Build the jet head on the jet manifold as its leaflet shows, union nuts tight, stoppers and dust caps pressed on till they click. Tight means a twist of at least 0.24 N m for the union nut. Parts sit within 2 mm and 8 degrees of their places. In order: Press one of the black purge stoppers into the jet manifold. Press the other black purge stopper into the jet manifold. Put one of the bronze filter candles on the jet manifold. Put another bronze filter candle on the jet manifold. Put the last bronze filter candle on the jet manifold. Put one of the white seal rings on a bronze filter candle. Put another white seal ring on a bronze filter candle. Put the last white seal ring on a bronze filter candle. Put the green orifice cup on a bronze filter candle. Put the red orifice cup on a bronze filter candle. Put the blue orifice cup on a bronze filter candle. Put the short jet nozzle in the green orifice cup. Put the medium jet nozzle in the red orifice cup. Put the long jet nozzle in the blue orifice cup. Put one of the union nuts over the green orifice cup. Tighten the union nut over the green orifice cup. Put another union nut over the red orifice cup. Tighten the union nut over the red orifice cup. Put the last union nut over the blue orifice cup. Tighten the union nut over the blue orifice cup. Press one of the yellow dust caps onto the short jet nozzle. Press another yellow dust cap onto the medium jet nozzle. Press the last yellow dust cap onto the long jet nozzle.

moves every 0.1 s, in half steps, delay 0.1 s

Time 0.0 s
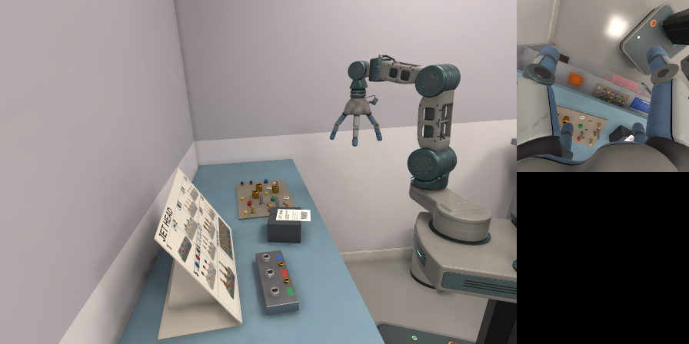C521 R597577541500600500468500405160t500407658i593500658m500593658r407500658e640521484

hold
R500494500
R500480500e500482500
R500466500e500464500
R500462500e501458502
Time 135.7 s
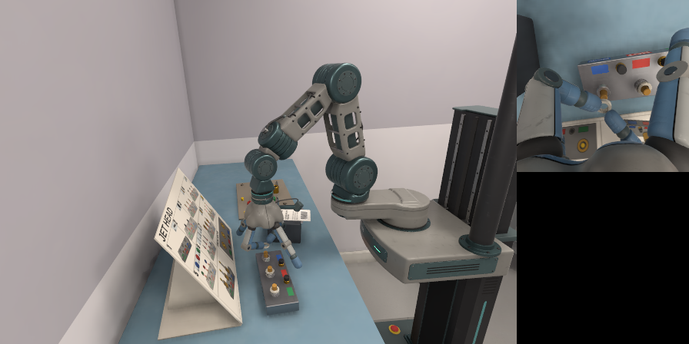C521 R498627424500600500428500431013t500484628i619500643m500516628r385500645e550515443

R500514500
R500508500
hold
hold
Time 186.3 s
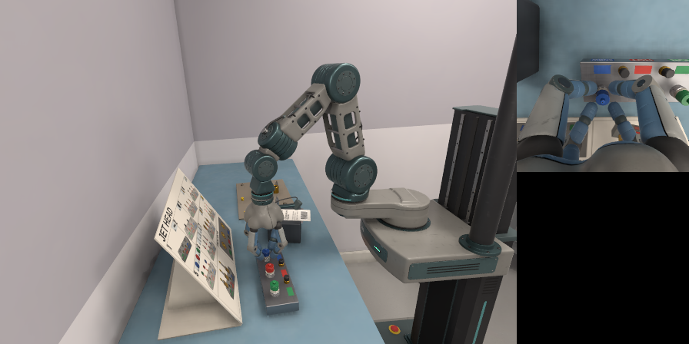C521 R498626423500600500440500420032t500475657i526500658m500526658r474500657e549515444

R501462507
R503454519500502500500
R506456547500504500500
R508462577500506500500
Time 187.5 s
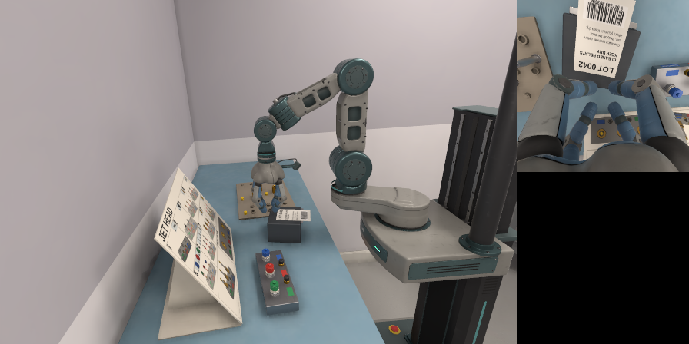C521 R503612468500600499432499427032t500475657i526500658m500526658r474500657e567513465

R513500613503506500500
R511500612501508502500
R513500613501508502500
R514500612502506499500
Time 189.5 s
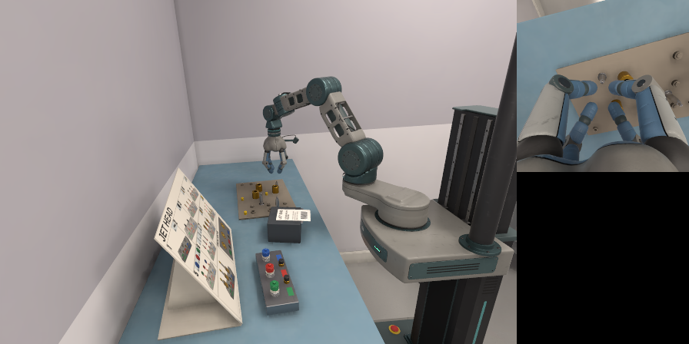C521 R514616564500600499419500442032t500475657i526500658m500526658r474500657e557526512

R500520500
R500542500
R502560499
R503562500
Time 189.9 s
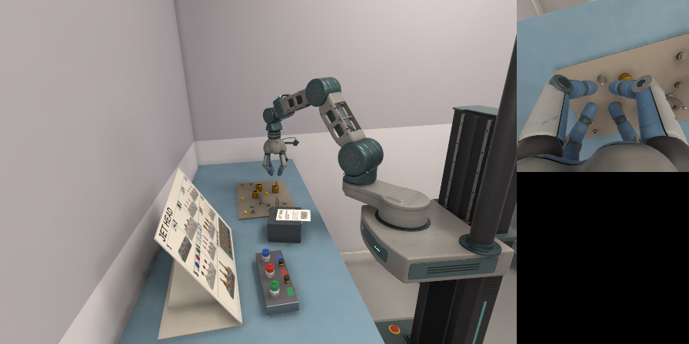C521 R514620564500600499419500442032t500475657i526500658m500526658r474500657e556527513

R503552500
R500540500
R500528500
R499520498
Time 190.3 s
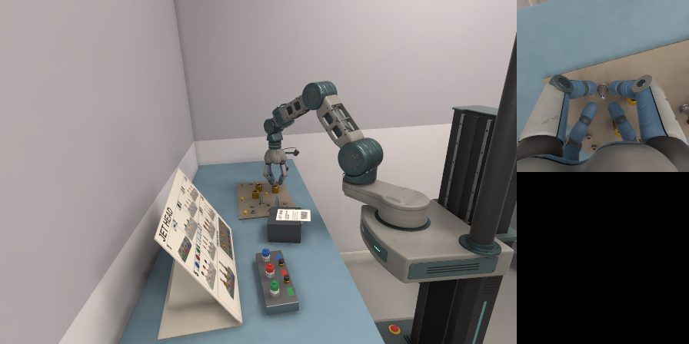C521 R514631564500600499419500442032t500475657i526500658m500526658r474500657e554530516

R500510500
hold
hold
hold
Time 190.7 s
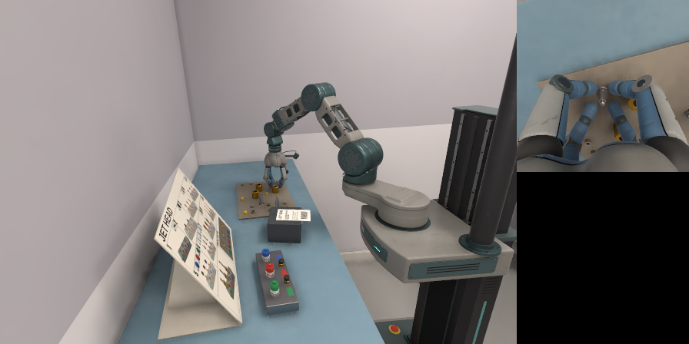C521 R514634564500600499419500442032t500475657i526500658m500526658r474500657e553531517

Rt500504500i495500500m500494500r504500500
hold
Rt500504500i494500500r504500500
Rt500504500i494500500m500494500r504500500
Rt500504500i494500500m500494500r504500500
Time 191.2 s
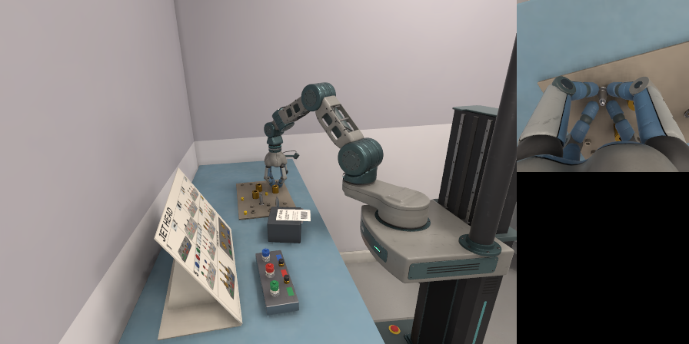C521 R514634564500600499419500442023t500478657i521500658m500521658r478500657e553531517

Rt500504500i494500500m500494500r504500500
Rt500505500i494500499m500494499r504500500
Rt500505500i494500499m500494499r504500500
Rt500505500i494500500m500494500r504500500
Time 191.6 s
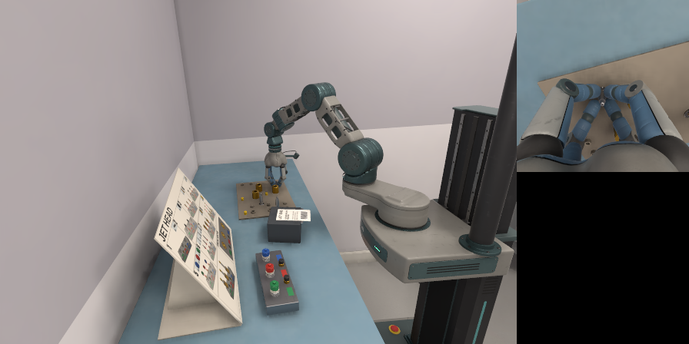C521 R514634564500600499419500442012t500483657i515500658m500514658r482500657e553531517

Rt500499500i500500499m500499500r504500500
Rt500503499i497500498m500496498r502500499
Rt500507496i491500494m500490494r508500495
Rt500511495i485500492m500485492r512500493
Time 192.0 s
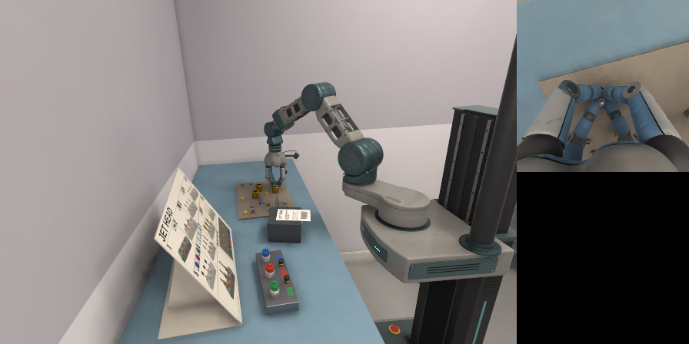C521 R514634564500600499419500442011t500484658i514500658m500513659r484500658e553531517

Rt500508496i488500494m500488493r510500495
Ri489500495r509500496
R500496500i490500495
R499482498
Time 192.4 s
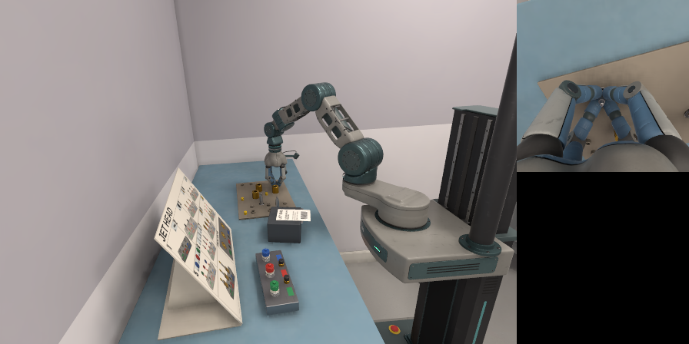C521 R514634564500600499419500442008t500485657i512500657m500512658r485500657e553531517

R499462496
R498438483
R497424466500498500500
R495424441
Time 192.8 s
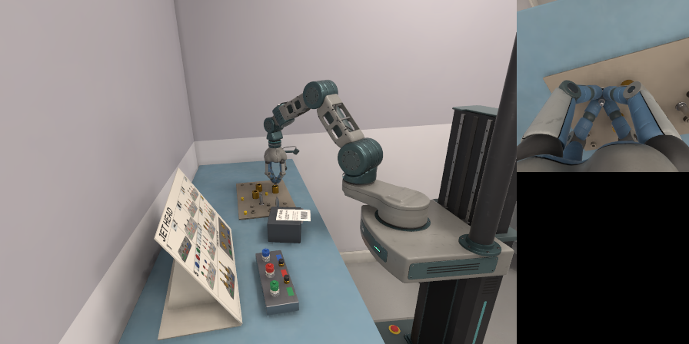C521 R514627563500600500419500442008t500485657i512500657m500512658r485500657e555528514

R493432419500496500500t500509495i487500493m500486492r511500494
R492448404500494500500t500510495i486500493m500485492r513500493e526464433
R490464396499494498500i485500492m500484491e525470434
R491480392499496498500t500510495e522476436
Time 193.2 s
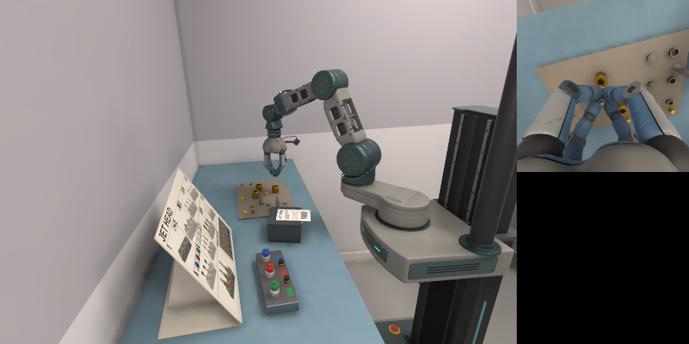C521 R513612547499600501421500439008t500485657i512500657m500512657r485500657e561519500

R490488390499496498500
R490494387499494498500
R492498389499494498500
R490500390497494500500
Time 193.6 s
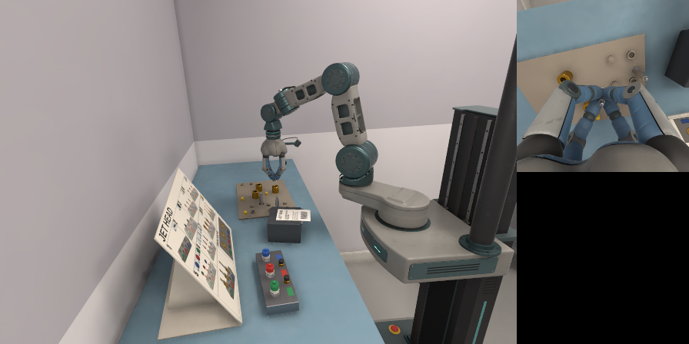C521 R511609524500600501423500436008t500485657i512500657m500512657r485500657e565515486

R489500388497494500500
R490500387499494498500
R492500389499494498500
R490498390
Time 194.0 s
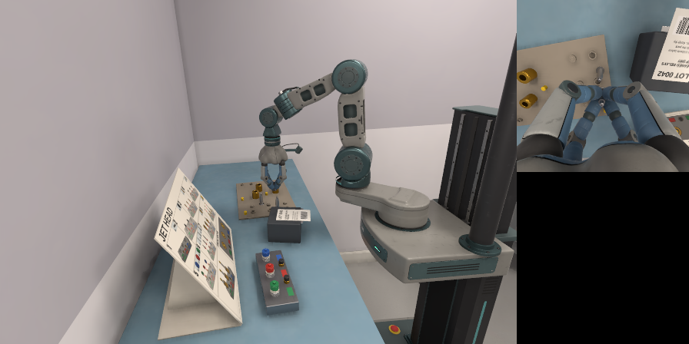C521 R509609500500600500425500433008t500485657i512500657m500512657r485500657e569513475

R490500390498496501500
R490500390500494500500
R490500390499494498500
R490500390497494500500
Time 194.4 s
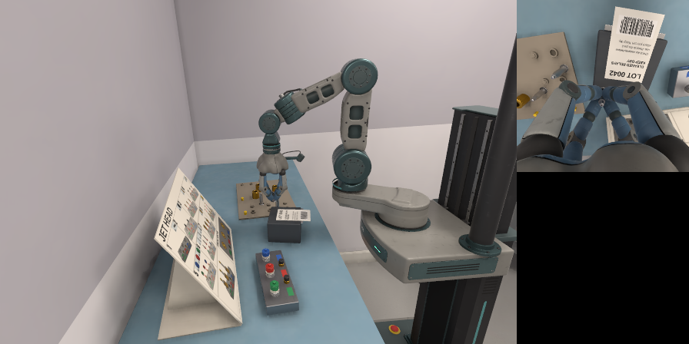C521 R507609477499600501428500431008t500485657i512500657m500512657r485500657e572513467

R490500390497494500500
R490498390500494500500
R490498390500494500500
R492500389499494498500
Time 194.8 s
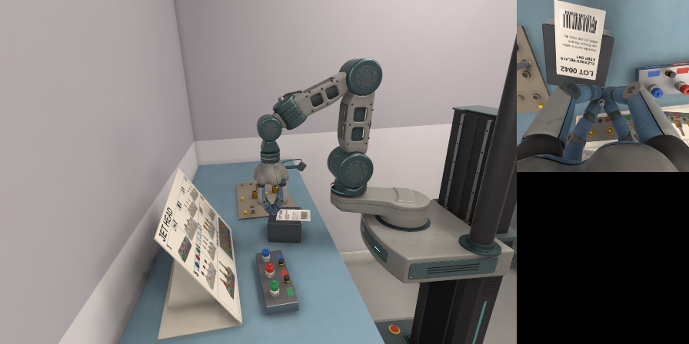C521 R505609453500600500431500428008t500486657i512500657m500512657r485500657e570513460

R492500389497494500500
R490500390498494501500
R490500390498494501500
R490502390500494500500
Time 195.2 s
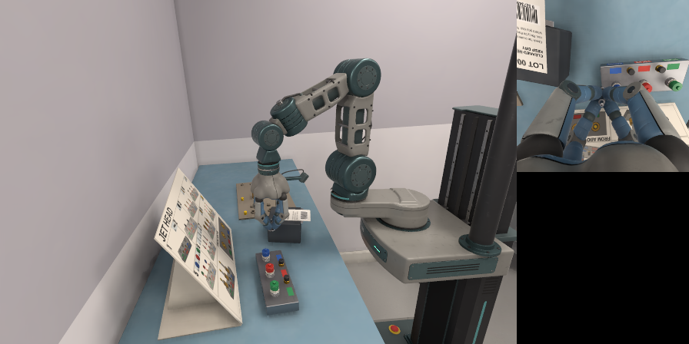C521 R503609430500600500434500425008t500486657i512500657m500512657r485500657e565513451

R490502390500494500500
R490504393t500508496i488500494m501486493r511500495
R492506399498496501500t500507497i491500495m501488494r509500496
R493506421497496500500i490500494m501488493r510500495
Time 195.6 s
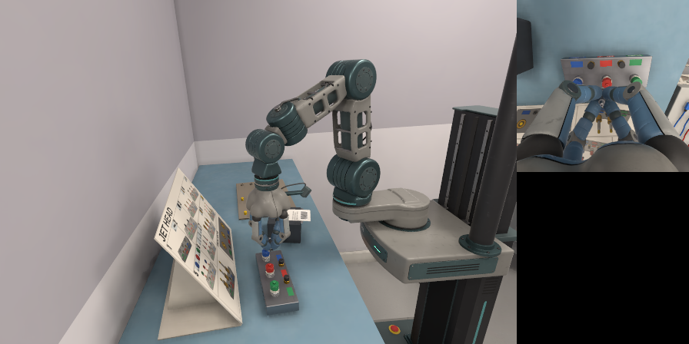C521 R501610406500600501437500423008t500485657i512500657m500512657r485500657e557513439

R494506444497496500500m501487493
R495508460t500509496i488500494m501486492r512500494
R497512466498498501500t500507496i490500495m501488494r509500495
R499510474m501488494
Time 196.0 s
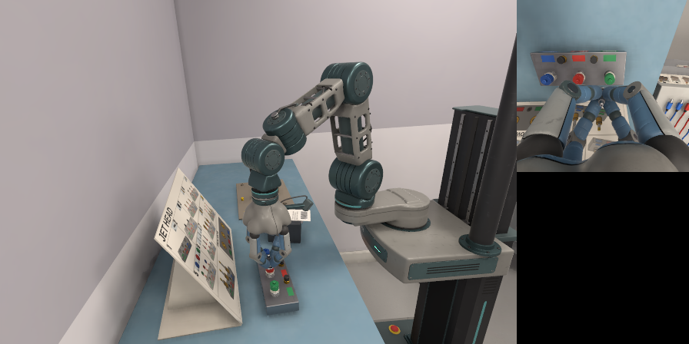C521 R500611393500600500439500421008t500485657i512500657m500512657r485500657e553515431

R500504487
R499502496m501488494
hold
hold
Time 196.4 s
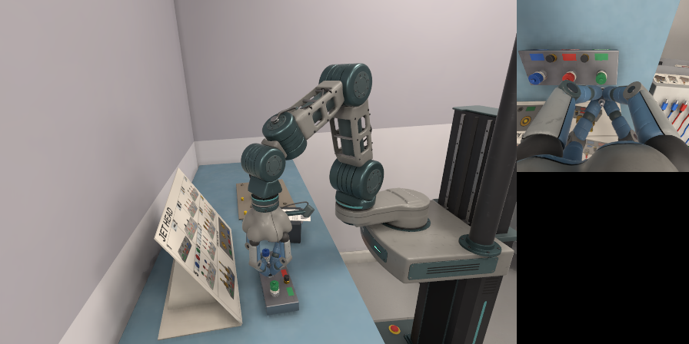C521 R500613389500600499439499421008t500485657i512500657m500513658r485500657e551515428

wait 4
R501500502
hold
hold
hold
R510508502
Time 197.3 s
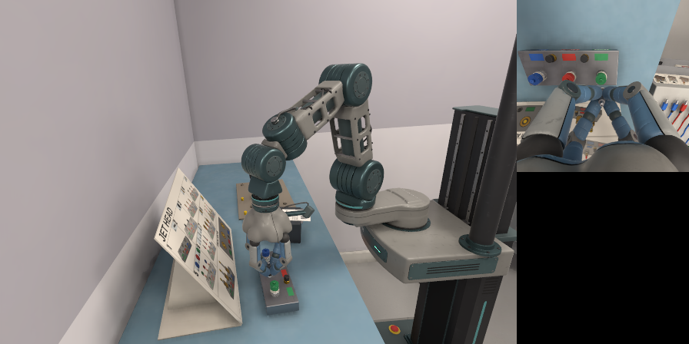C521 R500613389500600499439499421008t500485657i512500657m500513658r485500657e551515428

R517516504
R515518503
R507516502
R503516500
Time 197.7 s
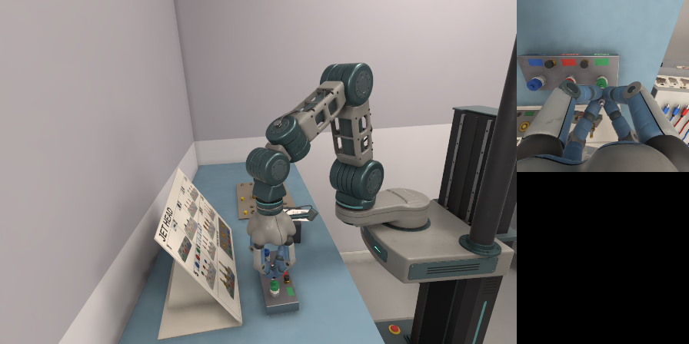C521 R502616389500600499439499421008t500485657i512500657m500513658r485500657e552515428

R501512502
R501506502
hold
hold
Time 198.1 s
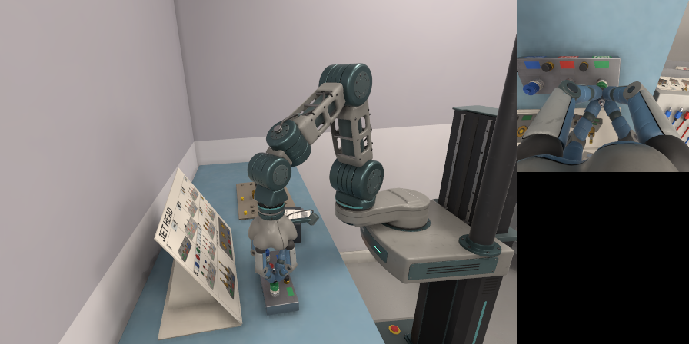C521 R503618390500600499439499421008t500485657i512500657m500513658r485500657e551515428

R500502500
R499506498t500507497i491500495m501487493
R500508500
R500508500
R500508500
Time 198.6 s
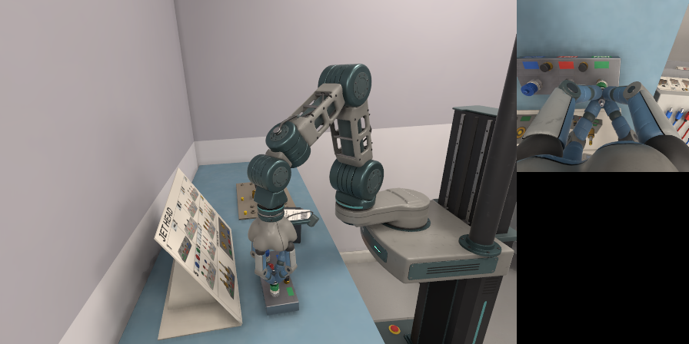C521 R503619389500600499439499421008t500485657i512500657m500512658r485500657e551515427

R500508500
R500506500
hold
Rt500508496i489500495m501486492r511500495
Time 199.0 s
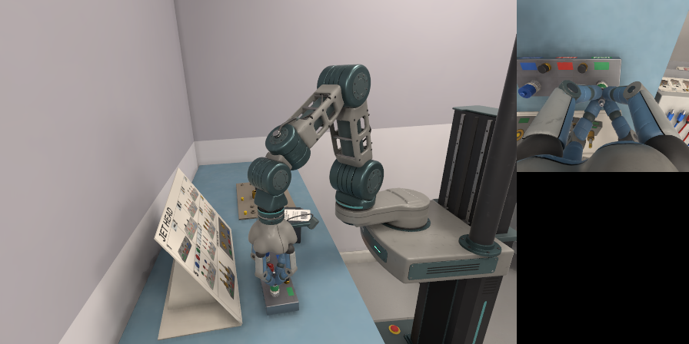C521 R503621390500600499439499421008t500485657i512500657m500512657r485500657e550516427

Rt500509496i488500494m501484491r512500494
Rt500510495i486500493m501483490r514500493
Rt500505498i493500497m500491496r507500497
Rt500499500i501500500m500501500r499500500
Rt500498500i503500500m500502500r498500500
Rt500496500i504500500m500504500r496500500
Rt500490500i512500500m500513500r490500500
Rt500489500i512500500m500513499r489500500
Rt500494500i509500500m500509500r494500501
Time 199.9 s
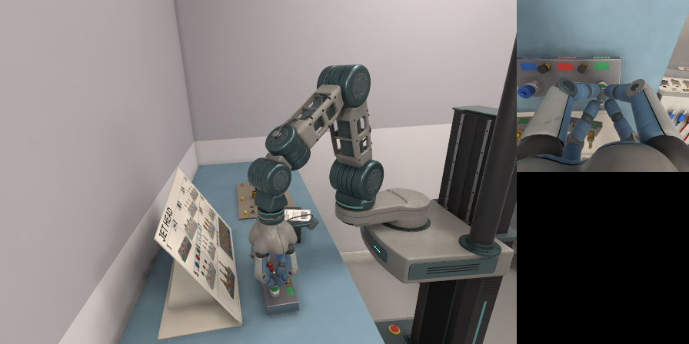C521 R503621390500600499439499421023t500478657i519500657m500520658r478500657e550516427

Rm500503500
Rr501500500
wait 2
R500488500
R500476500
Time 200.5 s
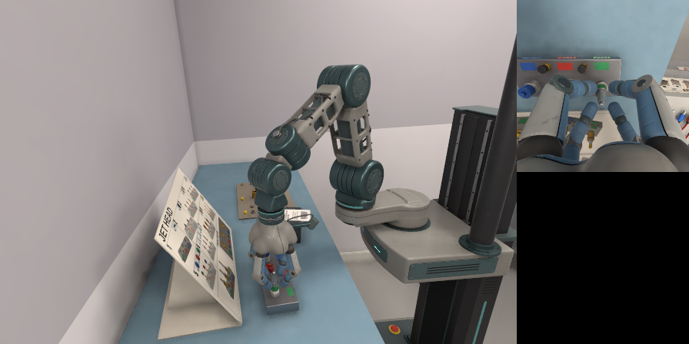C521 R503621390500600499439499421032t500474657i526500657m500526658r475500657e550516427

R500464503
R501460510
R499464533502502499500
R497470558502506499500
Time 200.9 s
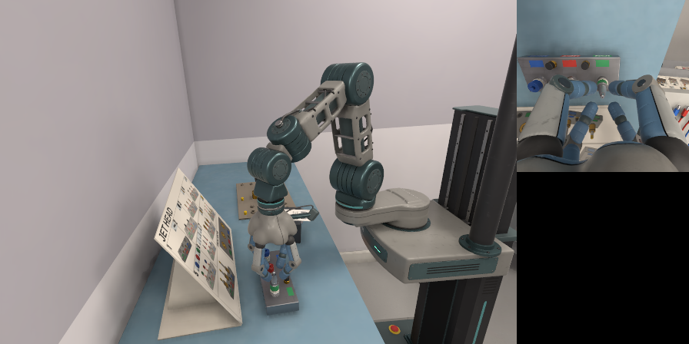C521 R503614390500600499439499421032t500474657i526500657m500526658r475500657e553515430

R495478586500508500500
R494486603500508500500
R494490610500508500500
R494494610502510499500
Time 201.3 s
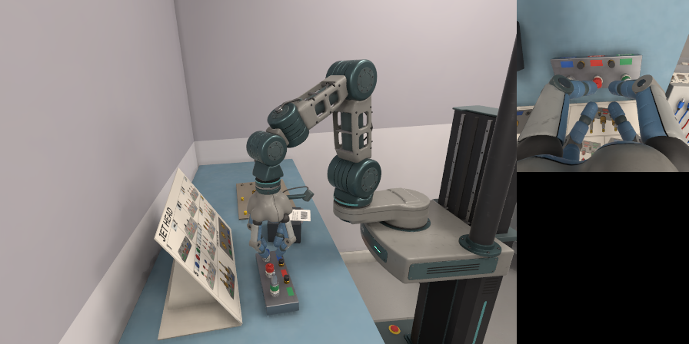C521 R502609407500600499435499424032t500475657i526500657m500526658r475500657e558513440

R496498612502510499500
R496500612502510499500
R493500612500508500500
R494500610500508500500
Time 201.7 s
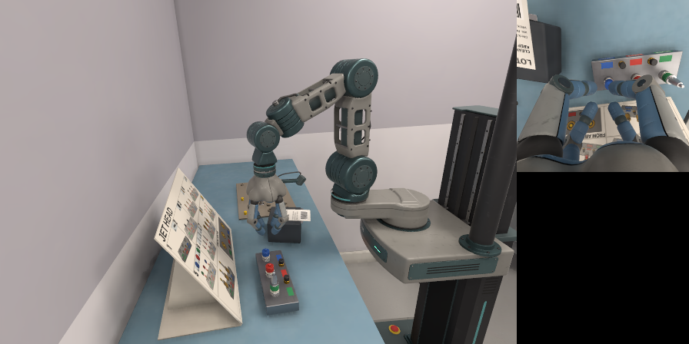C521 R500609430500600499430500428032t500475657i526500657m500526658r475500657e563513450

R494500610500510500500
R494500610503510500500
R493500612503510500500
R494500610502510499500
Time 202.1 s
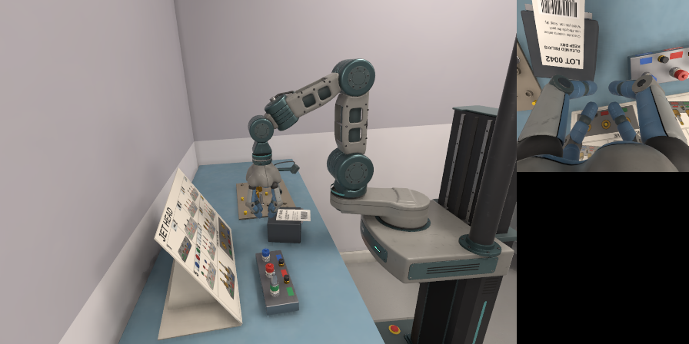C521 R499609454500600499426499433032t500475657i526500657m500526658r475500657e564513458

R496500612500510500500
R494500610501510502500
R493500612501510502500
R493500612500510500500
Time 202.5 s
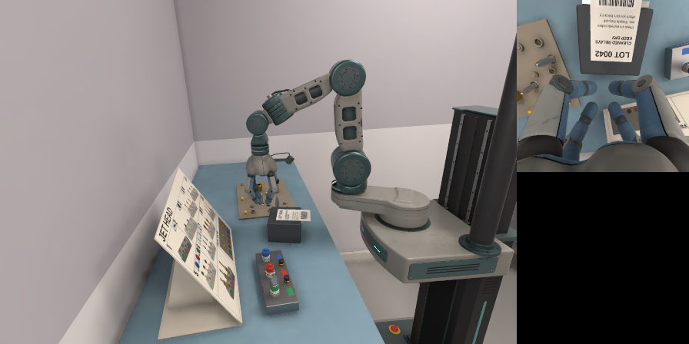C521 R498609478500600499421499439032t500475657i526500657m500526658r475500657e562513466

R496502612500508500500
R494504610503508500500
R495508607503510500500
R495514602501510502500
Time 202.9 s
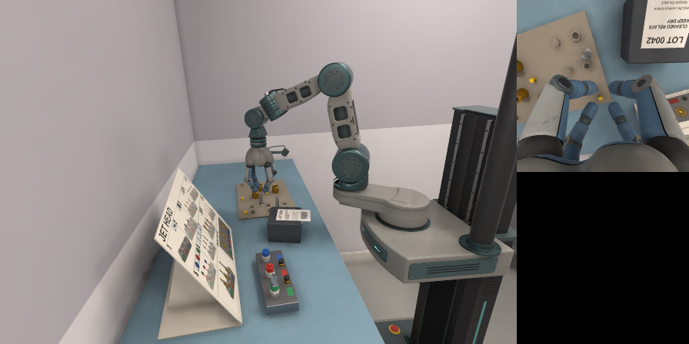C521 R496609501500600499417500444032t500475657i526500657m500526658r475500657e557515476

R496520588501508502500
R496522569501506502500
R497522542
R498520523
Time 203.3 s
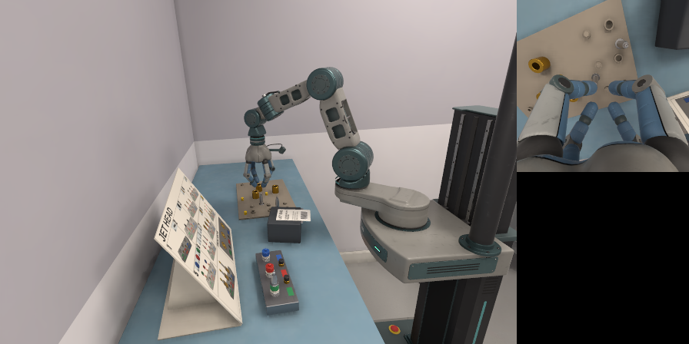C521 R495613520500600499414500449032t500475657i526500657m500526658r475500657e552518487

R499512508
hold
hold
hold
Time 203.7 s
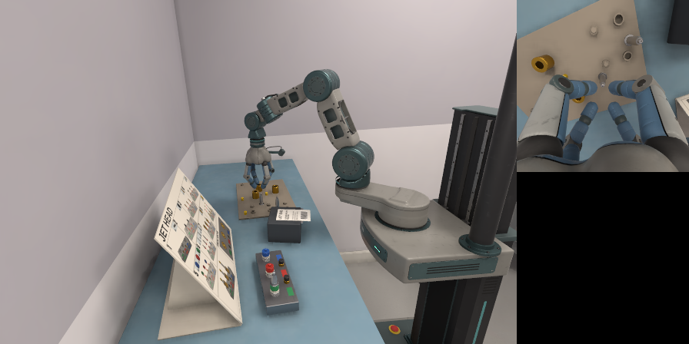C521 R495616523500600499414499449032t500475657i526500657m500526658r475500657e550519489

hold
hold
R499500498
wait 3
R501520502
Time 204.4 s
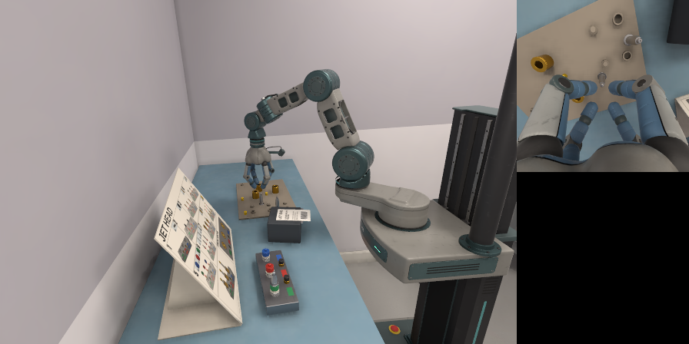C521 R495616523500600500414500449032t500475657i526500657m500526658r475500657e550519489

R503542500
R504560502
R503564500
R501554502
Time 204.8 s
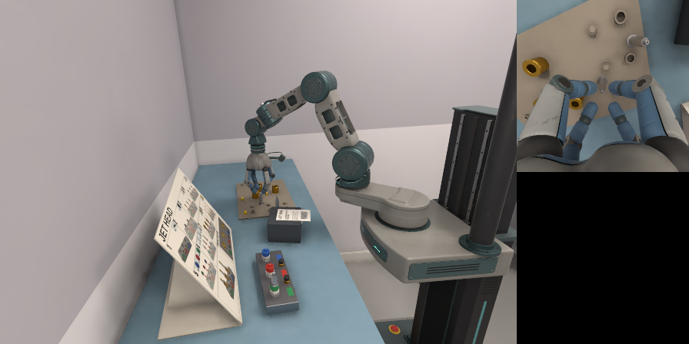C521 R495623523500600500414500449032t500475657i526500657m500526658r475500657e548521490

R500540500
R500526500
R500518500
R500510500
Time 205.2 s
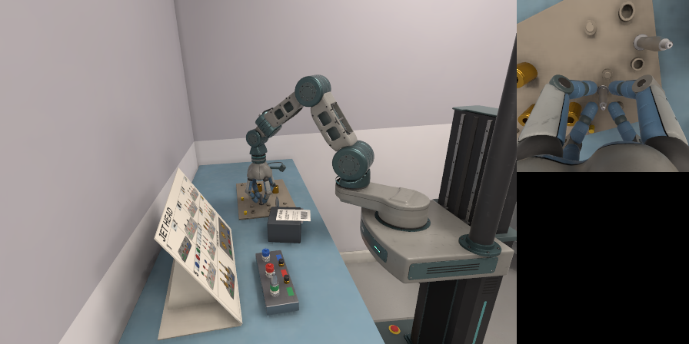C521 R496633523500600500414500449032t500475657i526500657m500526658r475500657e544523493

hold
hold
hold
Rt500505500i495500500m500495500r504500500
hold
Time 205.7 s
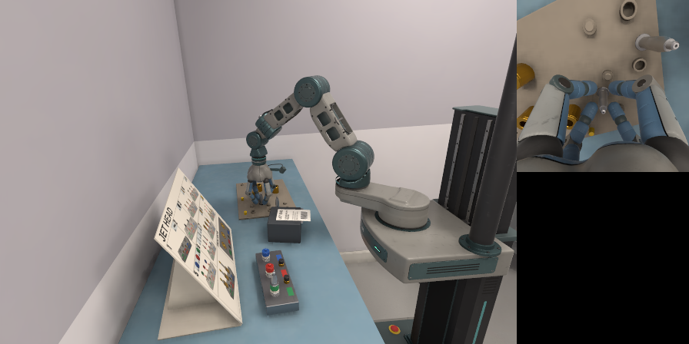C521 R496634523500600500414499449032t500475657i526500657m500526658r475500657e543524493

Rt500505500m500495500r504500500
Rt500505500i495500500m500495500r504500500
Rt500505500i495500500m500495500r504500500
Rt500505500i495500500m500495500r504500500
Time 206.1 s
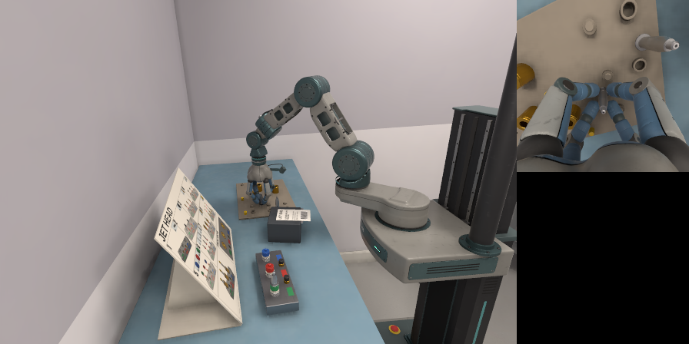C521 R496634523500600500414499449021t500480657i521500657m500520658r479500657e543524493

Rt500505500i495500500m500494500r504500500
Rt500505500i495500500m500494500r504500500
Rt500501500i495500500m500499500r504500500
Rt500500499i500500499r504500500
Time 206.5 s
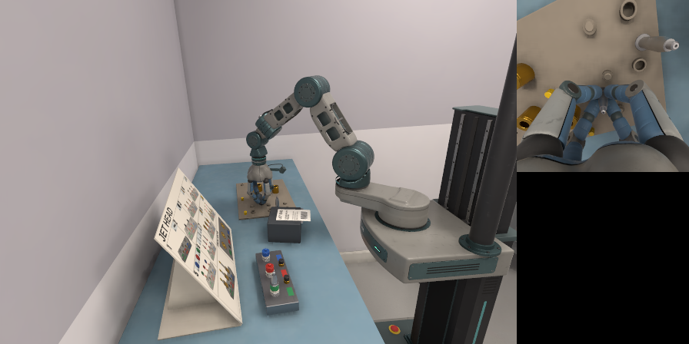C521 R496634523500600500414499449011t500485658i516500658m500515658r484500657e544524493

Rt500503499i497500499m500496498r501500500
Rt500507497i492500496m500490496r506500497
Rt500510496i486500493m500485493r511500494
Rr510500494
Ri488500494
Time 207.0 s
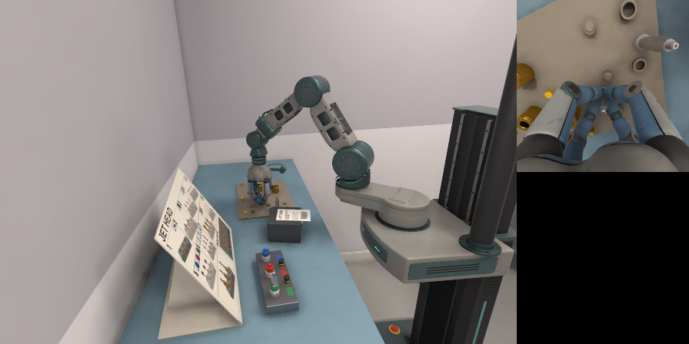C521 R496634523500600500414499449009t500486658i514500658m500515658r486500657e543524493

R500496500
R500482500
R499462496
R500438484
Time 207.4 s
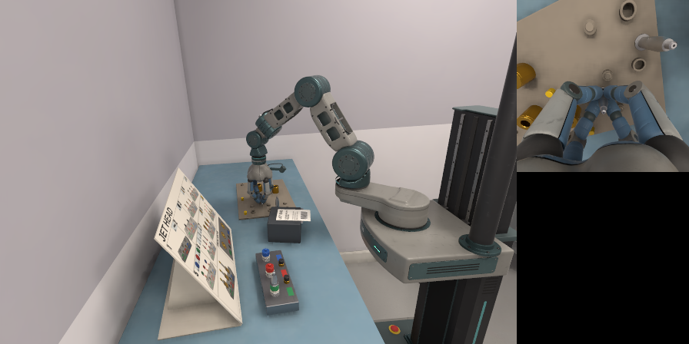C521 R496633523500600500414500449009t500487658i514500658m500514658r486500657e544523493

R501422467500498500500
R502422441500494500500
R501432418499492498500t500510495i486500493m500485492r512500494
R500450402499490498500i485500492m500483491r513500493
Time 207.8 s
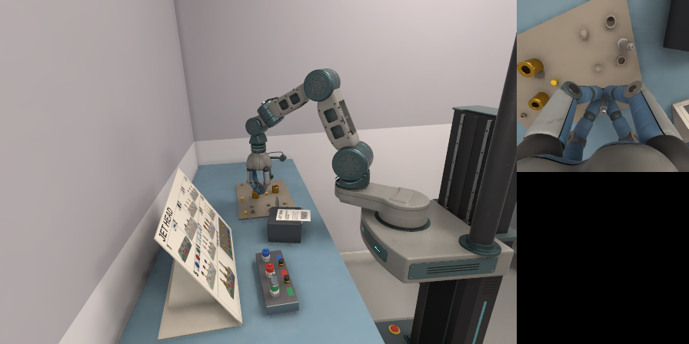C521 R496618517499600500415499448009t500487658i514500658m500514658r486500657e551518485

R500466395499490498500t500511494i484500491r514500492
R501480391499490498500
R502488388499490498500e523492459
R502494388500490500500t500509495i486500493m500485492r511500494
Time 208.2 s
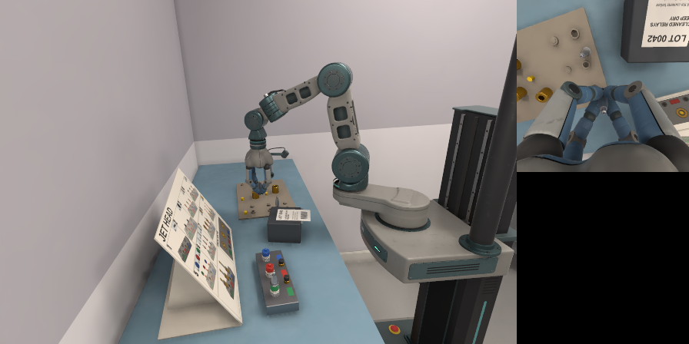C521 R496610495499600500419499442008t500487657i514500657m500514658r486500657e558514473

R501498391500490500500t500510495i485500492m500483491r513500493
R502500388499488498500t500509495i486500493m500485492r511500494
R502500388499488498500t500508496i488500494m500486493r510500495
R502500388499488498500
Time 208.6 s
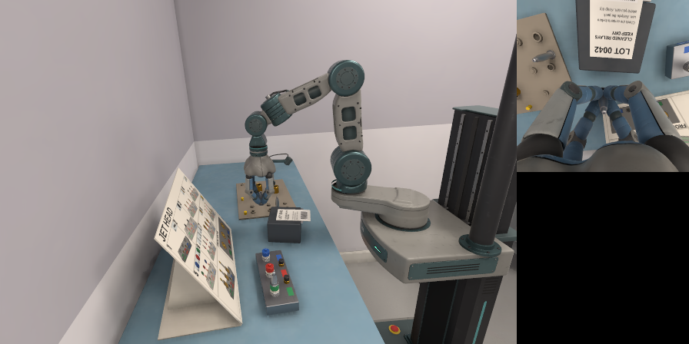C521 R496609471499600500424500436008t500487657i514500657m500514658r486500657e562513465

R500500389499490498500
R500500389500490500500m500487493r509500495
R502500388498490501500
R502500388498488501500t500509496i487500493m501485492r511500494
